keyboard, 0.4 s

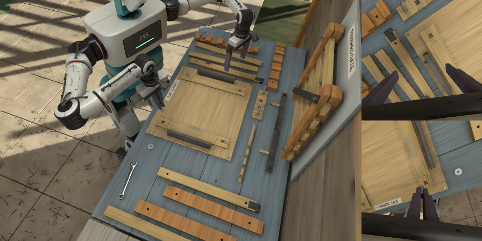R -88 874 714, 15 99 7, -76 16 -63, 6. L 285 894 1022, 0 100 0, -71 0 -71, 128. Base. Camera 1023, 0 81 58, 100 0 0

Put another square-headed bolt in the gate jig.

R> f65 s1 x6
